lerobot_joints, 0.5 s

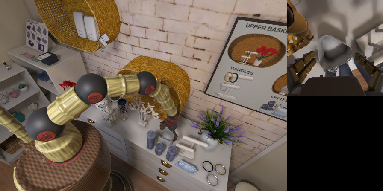R joints 36 62 31 60 0 27 -8, 554 -382 89, -1 0 -100, -47 -88 0, 132. Torso joints 537. Base. Camera -52 -469 1113, 63 33 -70, 46 -89 0
{"j1.pos": 36.1, "j2.pos": 62.2, "j3.pos": 30.6, "j4.pos": 60.3, "j5.pos": 0.0, "j6.pos": 26.9, "j7.pos": -8.1, "grip.pos": 100, "t1.pos": 536.6, "forward.pos": 0.0, "left.pos": 0.0, "turn_left.pos": 0.0}

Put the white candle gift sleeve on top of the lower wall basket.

{"j1.pos": 36.2, "j2.pos": 67.0, "j3.pos": 30.1, "j4.pos": 56.8, "j5.pos": -0.2, "j6.pos": 25.6, "j7.pos": -7.4, "grip.pos": 100, "t1.pos": 536.6, "forward.pos": 0.0, "left.pos": 0.2, "turn_left.pos": 0.0}
